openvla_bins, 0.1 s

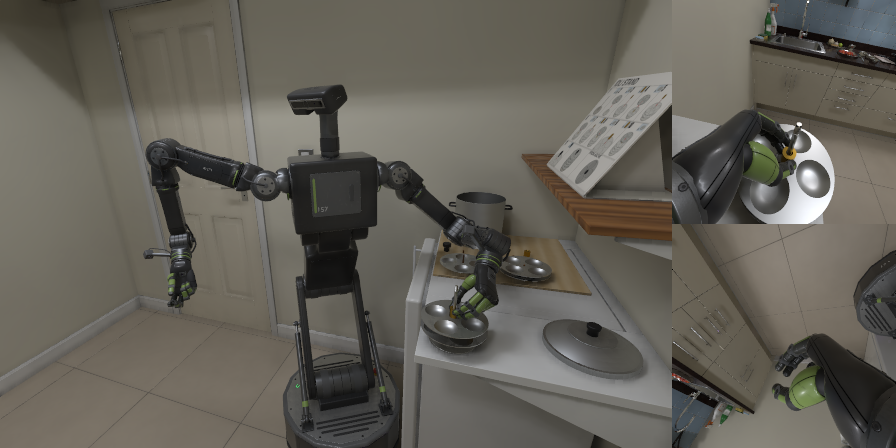R -483 217 994, 26 29 -92, 6 95 31, 17, tips 14 31 124, 24 63 125, 6 63 125, -10 41 66, -21 39 60. L 309 218 863, -67 72 17, -11 -32 94, 15, tips 15 -31 124, 23 -61 125, 6 -60 125, -10 -43 56, -22 -42 51. Base. Camera 1450, -4 -94 -34

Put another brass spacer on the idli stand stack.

128 128 128 128 128 128 45 128 128 128 128 128 128 128 128 128 128 128 128 128 128 128 128 128 128 128 128 128 1 128 128 128 128 128 128 128 128 128 128 128 128 128 128 128 128 128 128
